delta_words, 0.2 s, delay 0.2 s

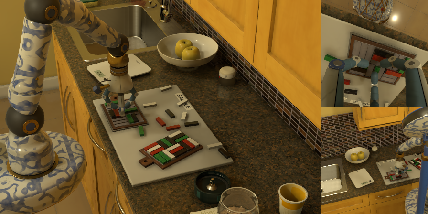R -142 1013 1546, 0 100 -1, -14 1 99, 28, tips 0 -22 132, 19 11 132, -19 11 133. Base. Camera 1056, 0 54 84, 100 1 0

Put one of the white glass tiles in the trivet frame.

R right 64 up 1 away 25 cw 16 open 1t500500501i500500500m500501499 B500500500
